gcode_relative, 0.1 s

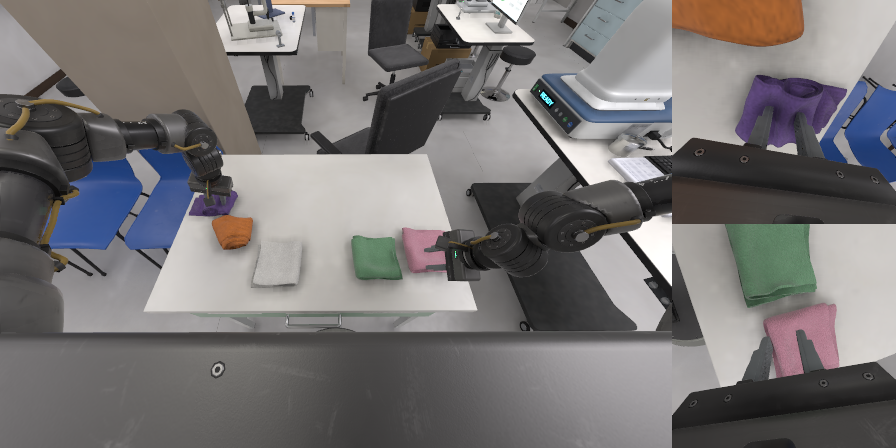R 357 -252 883, 31 31 -90, 94 0 33, 34. L 595 404 830, 10 28 -95, -3 96 28, 30. Base. Camera 118 -1 1432, 53 0 -85, 0 -100 0

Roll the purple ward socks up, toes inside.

T2 G91 G1 X-0.3 Y0.8 Z0.0 A1.3 B-0.1 C0.0 S27.6
